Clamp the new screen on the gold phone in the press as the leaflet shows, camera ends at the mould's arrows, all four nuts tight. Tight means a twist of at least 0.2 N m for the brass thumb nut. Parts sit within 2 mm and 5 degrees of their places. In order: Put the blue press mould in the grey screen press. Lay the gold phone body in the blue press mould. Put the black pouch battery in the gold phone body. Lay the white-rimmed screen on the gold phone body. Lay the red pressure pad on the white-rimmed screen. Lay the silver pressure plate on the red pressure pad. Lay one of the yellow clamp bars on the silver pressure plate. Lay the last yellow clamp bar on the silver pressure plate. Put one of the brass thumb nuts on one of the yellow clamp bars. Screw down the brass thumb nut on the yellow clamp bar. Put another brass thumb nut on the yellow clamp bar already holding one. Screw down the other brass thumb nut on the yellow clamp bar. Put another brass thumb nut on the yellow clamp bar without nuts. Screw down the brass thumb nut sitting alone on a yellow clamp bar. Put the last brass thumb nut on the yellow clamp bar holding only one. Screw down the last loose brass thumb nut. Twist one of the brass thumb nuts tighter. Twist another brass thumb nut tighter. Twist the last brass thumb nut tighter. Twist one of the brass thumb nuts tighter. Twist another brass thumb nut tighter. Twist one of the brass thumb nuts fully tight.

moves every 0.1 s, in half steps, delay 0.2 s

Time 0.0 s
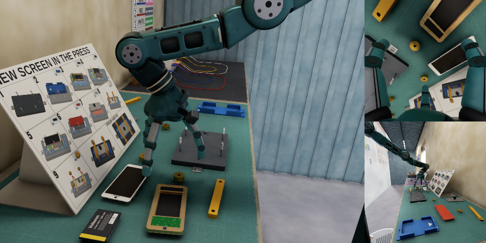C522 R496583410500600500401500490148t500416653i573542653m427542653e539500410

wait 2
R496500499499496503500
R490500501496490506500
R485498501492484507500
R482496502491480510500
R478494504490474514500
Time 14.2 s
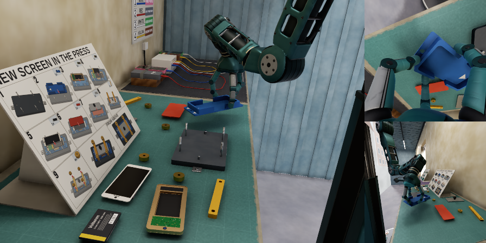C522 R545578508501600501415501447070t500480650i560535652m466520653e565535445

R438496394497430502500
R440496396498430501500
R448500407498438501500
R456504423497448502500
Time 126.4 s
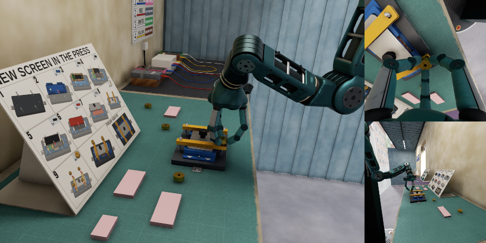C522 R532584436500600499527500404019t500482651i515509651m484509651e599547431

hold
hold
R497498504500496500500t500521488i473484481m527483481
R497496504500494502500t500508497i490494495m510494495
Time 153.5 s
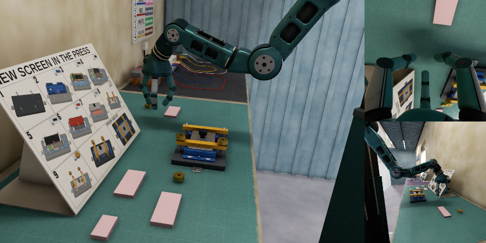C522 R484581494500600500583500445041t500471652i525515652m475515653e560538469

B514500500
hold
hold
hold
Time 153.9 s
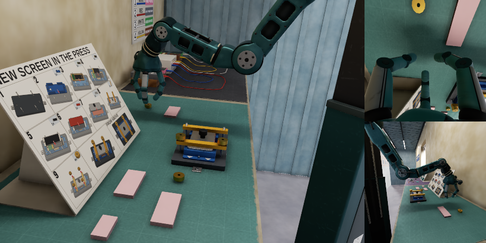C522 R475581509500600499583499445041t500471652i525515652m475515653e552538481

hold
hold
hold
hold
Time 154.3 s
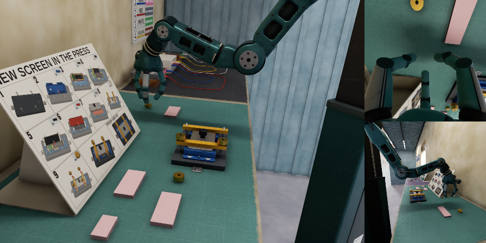C522 R476581507500600500583500445041t500471652i525515652m475515653e552538480

hold
hold
hold
hold
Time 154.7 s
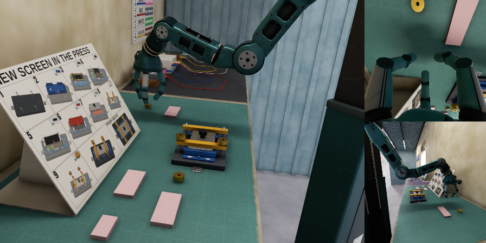C522 R476581507500600500583500445041t500471652i525515652m475515653e552538480

R499506522500506500500
R498512546500514500500
R497516568500520500500
R496520584500524500500
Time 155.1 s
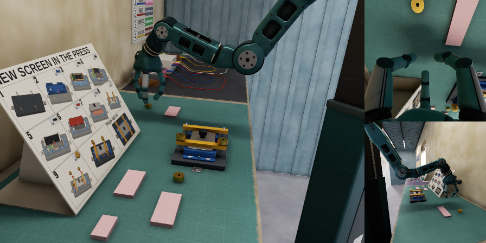C522 R476581509500600500582500443041t500471652i525515652m475515653e552538481

R496522588502526500500
R495524582502524500500
R496524558502518502500
R499520534502510502500
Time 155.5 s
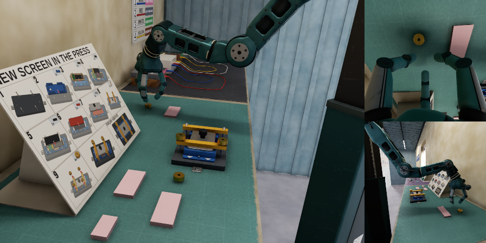C522 R475586526501600500571499430041t500471652i525515652m475515653e548534488

R500512512
hold
R500500500500500500500
R500500500
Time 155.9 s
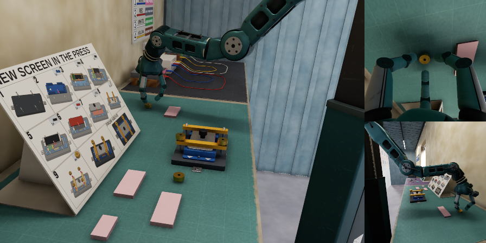C522 R474590535500600500565500424042t500471652i525515652m475515653e545531492

R500502500
R500510500
R498516498
R498520498
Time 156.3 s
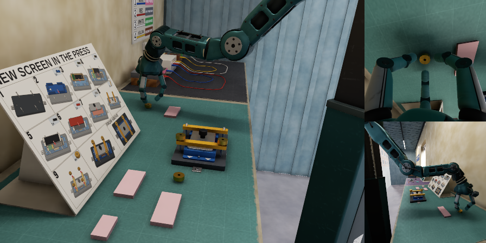C522 R474590535500600500565500424042t500471652i525515652m475515653e545531492

R498522498500502500500
R498518500
R498512500
hold
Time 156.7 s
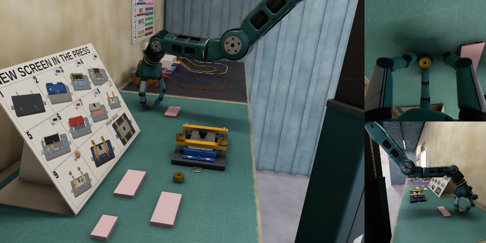C522 R474594535500600500564500423042t500471652i525515652m475515653e544530492

hold
hold
hold
R500502502t500503500i498499500m503498500
Rt500508500i493496500m508496500
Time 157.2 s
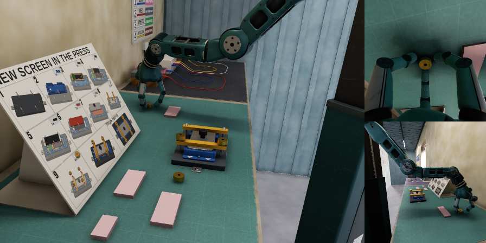C522 R474596535500600500564500423042t500471652i525515652m475515653e544530493

R500502500t500512500i490494500m511494500
Rt500512500i489494500m511494500
Rm502499499
Rt500510494i486492491m515491490
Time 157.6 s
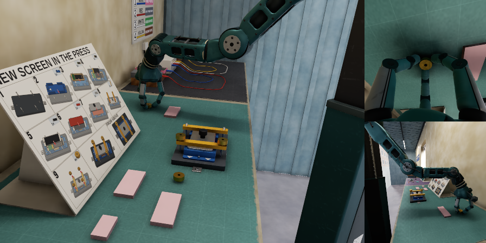C522 R474596535500600500564500423027t500479653i520511653m481511653e544530493

Rt500521486i472484479m529483478
Rt500529479i464479468m537478468
Ri465480470m536479470
R500496500t500527482
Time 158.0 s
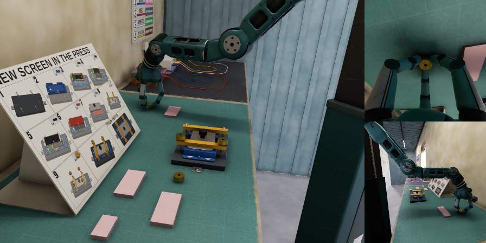C522 R474597535500600500564500423020t500483652i516509652m484509652e544530493

R500484500
R503472496500498500500
R508464473500492500500
R516462446500486500500
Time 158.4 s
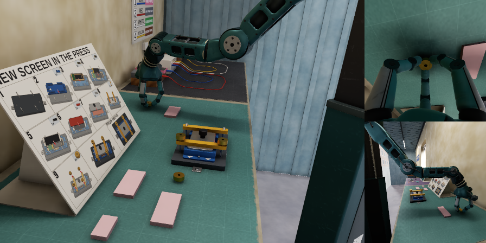C522 R474594535500600500564500423019t500483651i516509651m484509651e544530492

R525468419500478500500
R532476399500472500500
R532484401500472498500
R526488415498476498500
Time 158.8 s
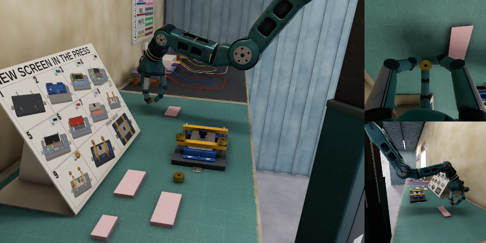C522 R478587521499600500574501432019t500483651i516509651m484509651e551536486

R519492434498482498500
R514494456498488500500
R507498477498494500500
hold
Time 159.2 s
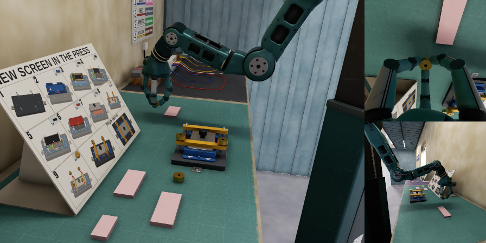C522 R483584504500600501584501445019t500483651i516509651m484509651e560542478

hold
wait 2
R500498500
R500488500e500490500
R500474500e500474500
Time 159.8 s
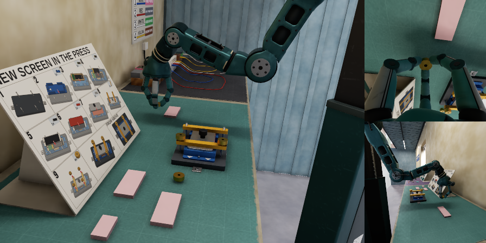C522 R484584502500600500584500446019t500483651i516509651m484509651e561542477

R500458500e500462500
R500450500e498458500
R500450500e498458500
R500458500e500460500
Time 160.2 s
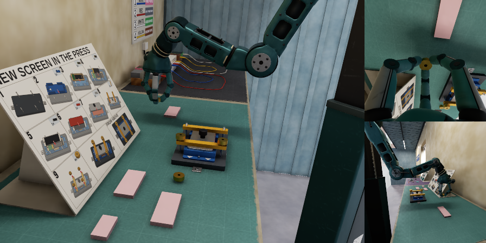C522 R484579502500600500584500446019t500483651i516509651m484509651e561538477

R500460500e500460500
R500468500e502460498
R500484500e504472499
hold
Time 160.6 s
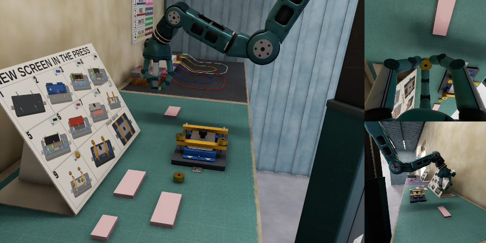C522 R484569502500600500584500446019t500483651i516509651m484509651e561528477

hold
hold
hold
hold
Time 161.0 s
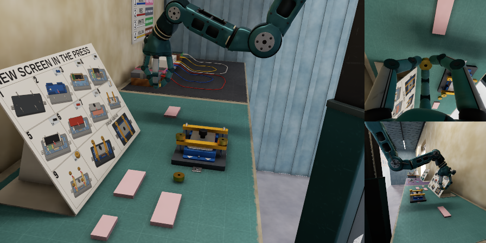C522 R484567502500600500584500446019t500483651i516509651m484509651e561525477

B494500495
B483500484
B469501470
R507494495 B457502459
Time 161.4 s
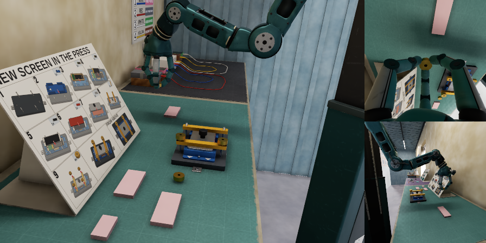C522 R485567503500600500584500445019t500483651i516509651m484509651e562525476

B447502451
B442503447
B440503443
B442503446
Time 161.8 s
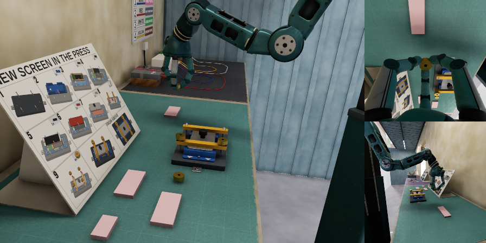C522 R503567500500600500576500435019t500483651i516509651m484509651e573525466

B447503451
R498502502 B456502459
B467501471
Rt500526483i465481470m535479471 B481501484
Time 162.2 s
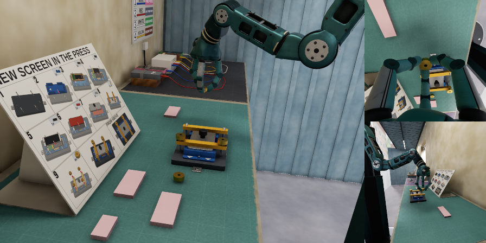C522 R524566494500600500564500423019t500483651i516509651m484509651e588525449

R497502505
R495504507
hold
hold
